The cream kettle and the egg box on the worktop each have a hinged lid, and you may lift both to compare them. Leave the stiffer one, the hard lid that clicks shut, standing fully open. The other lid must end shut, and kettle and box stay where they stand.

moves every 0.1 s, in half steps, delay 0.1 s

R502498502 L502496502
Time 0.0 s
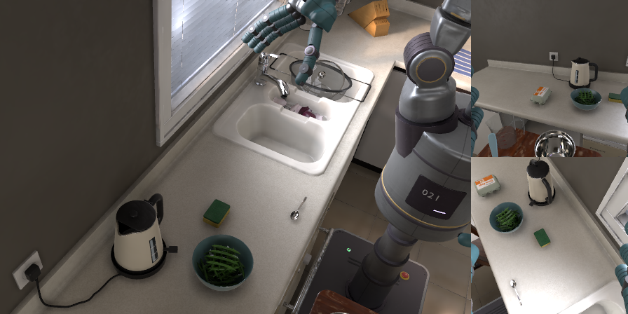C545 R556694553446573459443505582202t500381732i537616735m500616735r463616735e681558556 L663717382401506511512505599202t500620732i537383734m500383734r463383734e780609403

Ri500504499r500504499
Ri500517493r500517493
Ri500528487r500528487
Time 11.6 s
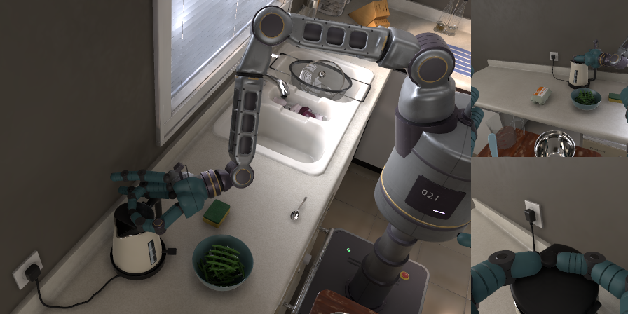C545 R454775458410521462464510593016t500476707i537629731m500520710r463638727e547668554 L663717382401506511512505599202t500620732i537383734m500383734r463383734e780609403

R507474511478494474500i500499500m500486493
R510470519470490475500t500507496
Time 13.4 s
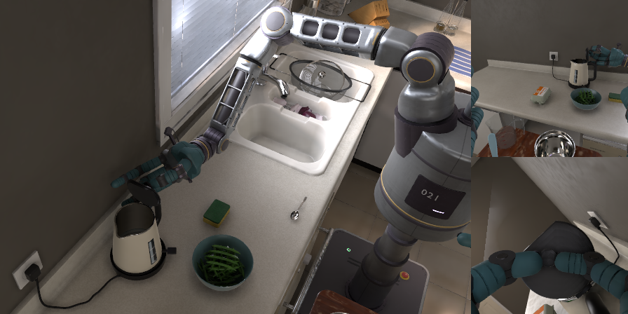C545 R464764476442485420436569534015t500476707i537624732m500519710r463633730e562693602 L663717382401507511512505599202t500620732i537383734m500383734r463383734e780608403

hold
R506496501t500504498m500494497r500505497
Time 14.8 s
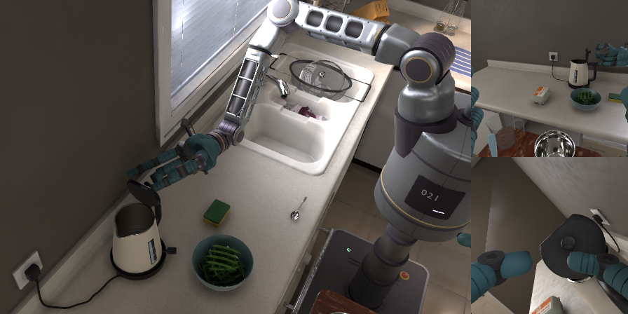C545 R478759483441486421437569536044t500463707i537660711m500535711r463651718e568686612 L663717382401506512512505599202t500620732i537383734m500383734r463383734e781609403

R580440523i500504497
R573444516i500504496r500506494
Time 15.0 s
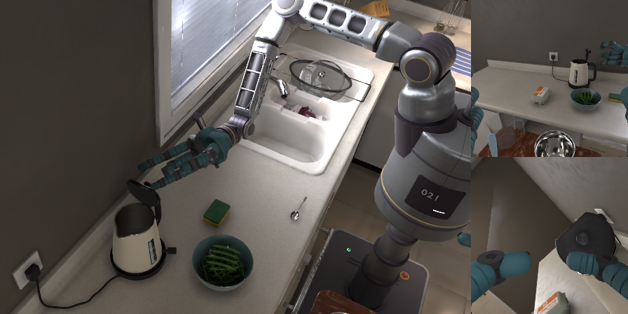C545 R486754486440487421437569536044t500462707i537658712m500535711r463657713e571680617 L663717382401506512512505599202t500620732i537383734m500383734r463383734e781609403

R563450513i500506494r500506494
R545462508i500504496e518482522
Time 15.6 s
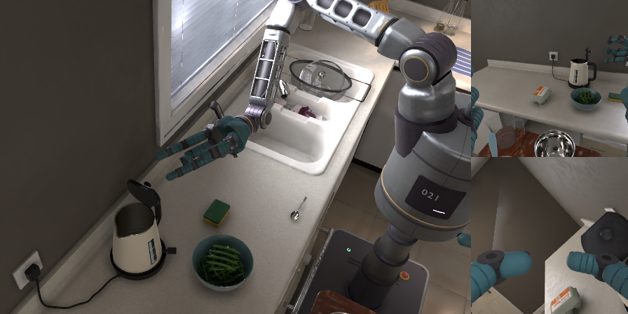C545 R498745489441486420436569535044t500462708i537664706m500535711r463664707e577670624 L663717382401506512512505599202t500620732i537383734m500383734r463383734e780609403

hold
Rr500505495
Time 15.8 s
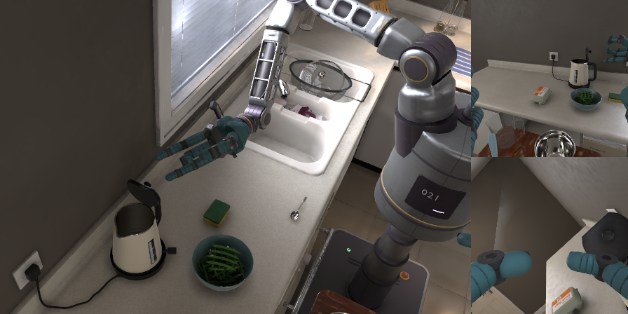C545 R498745488442485420436569534044t500462708i537664706m500535711r463660710e577671624 L663717382401507512512505599202t500620732i537383734m500383734r463383734e780609403

Rr500505495
hold
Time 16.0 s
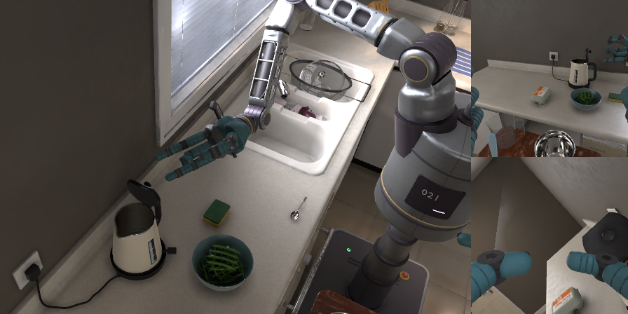C545 R498744488442485420436569534044t500462708i537664706m500535711r463661709e577671624 L663717382401507512512505599202t500620732i537383734m500383734r463383734e780609403

Rr500505495
hold
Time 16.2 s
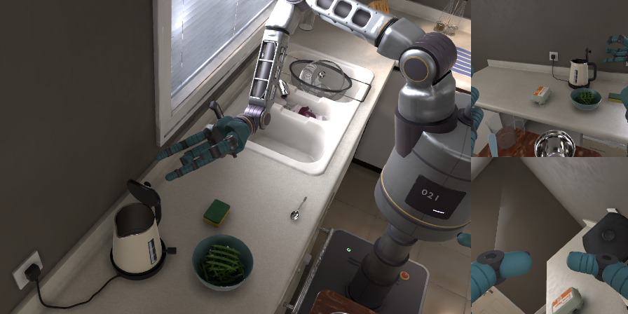C545 R498744488442485420436568534044t500462708i537664706m500535711r463661710e577671624 L663717382401507511512505599202t500620732i537383734m500383734r463383734e780609403

hold
hold
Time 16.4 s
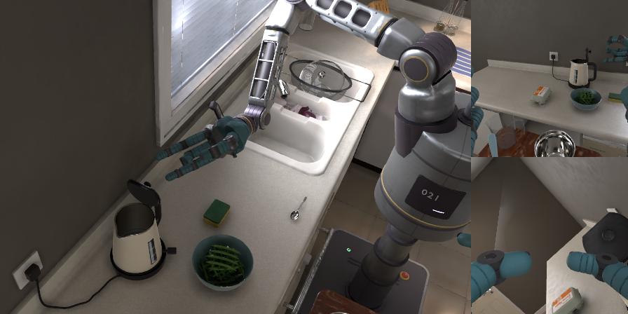C545 R498744488442485420436569534044t500462708i537664706m500535711r463661710e577671624 L663717382401507511512505599202t500620732i537383734m500383734r463383734e780609403

hold
hold
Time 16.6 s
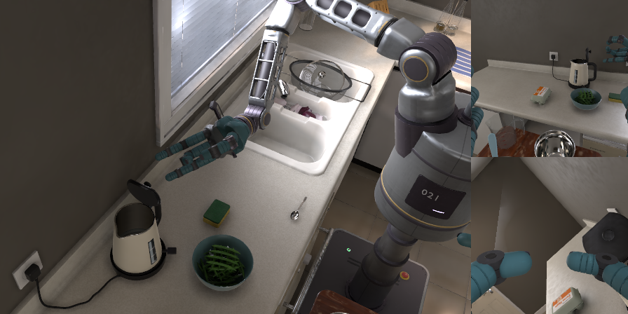C545 R498744488442485420436568534044t500462708i537664706m500535711r463661710e577671624 L663717382401507512512505599202t500620732i537383734m500383734r463383734e780609403

done
